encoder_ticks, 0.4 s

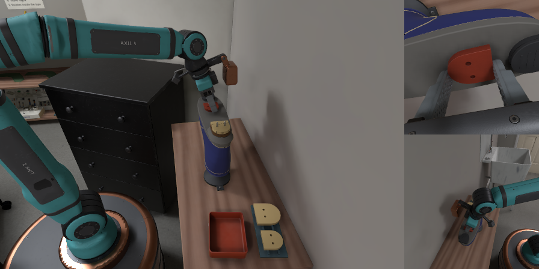R joints -21 -14 116 -9 60 26, 555 159 228, 33 -1 -94, 3 100 0, 53. Camera 389 -580 672, 14 78 -61, 98 -17 0
1808,1891,3363,1949,2734,2343,53

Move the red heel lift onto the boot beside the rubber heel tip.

1808,1891,3364,1949,2734,2343,65
